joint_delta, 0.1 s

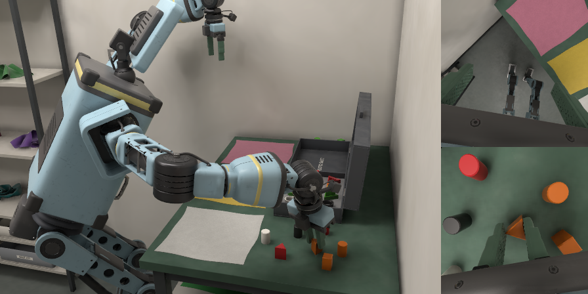R joints 137 83 -115 81 100 -67 -26, 498 -600 33, 24 10 -97, 37 -93 0, 26. L joints 169 27 -111 73 129 -106 44, 518 193 393, 1 0 -100, 0 -100 0, 110. Torso joints 344. Base. Camera -47 -1478 718, 30 88 -37, 94 -34 -5

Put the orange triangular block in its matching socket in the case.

R500500500500500499500493
